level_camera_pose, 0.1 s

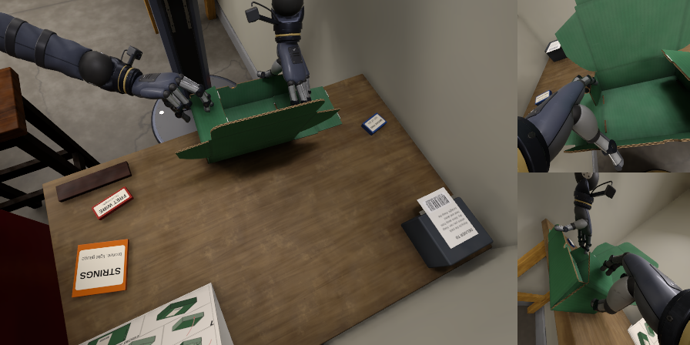R -123 542 387, 62 70 -34, 75 -66 2, 61, tips 15 9 124, 24 87 125, 6 84 125, -10 40 66, -21 39 60. L 71 571 453, -29 94 -19, -54 1 84, 96, tips 15 35 107, 21 -126 110, 3 -129 109, -13 -125 110, -29 -120 89. Base. Camera 631, 4 92 39, 100 -5 0
R469636347562570466575434502061t500500500i500500500m500500500r500500500l500500500 L518643363471594481446501584096t500500500i500500500m500500500r500500500l500500500 B500500500

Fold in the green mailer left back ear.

R469636347564562456567426494064t500499500i499501500m500501500r500501499 L518643363472594480445501583096t500497503i500501501m500501500r500501501
